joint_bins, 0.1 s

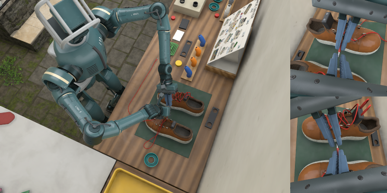R joints 97 29 -115 91 -79 32 -48, 545 -23 115, 26 53 -80, 92 12 38, 4. L joints 112 20 -140 99 -118 7 16, 539 17 115, 40 -56 -72, -90 -12 -41, 8. Torso joints 396. Base. Camera 676 -530 1392, -20 38 -90, 90 43 -2

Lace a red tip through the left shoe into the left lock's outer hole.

130 130 129 129 129 129 129 1 122 134 141 135 115 149 130 21 128 128 128 128
